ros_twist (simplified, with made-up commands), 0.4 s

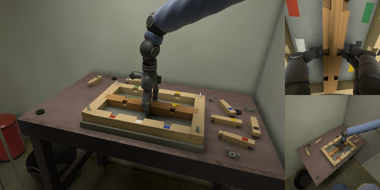R 615 -399 62, 12 0 -99, 99 -3 12, 54, tips 0 -39 176, 15 37 178, -15 37 178. Base. Camera -142 -558 499, 87 22 -45, 26 -97 3

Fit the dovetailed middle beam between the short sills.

twist: {linear: {x: -0.001, y: 0.000, z: 0.064}, angular: {x: 0.00, y: 0.00, z: 0.00}}
gripper: {position: 0.073}
thumb: {thumb_x: 0.000, thumb_y: -0.023, thumb_z: 0.000}
index: {index_x: 0.000, index_y: 0.024, index_z: 0.000}
middle: {middle_x: 0.000, middle_y: 0.024, middle_z: 0.000}
cmd_vel: {linear: {x: 0.000, y: 0.000}, angular: {z: 0.000}}
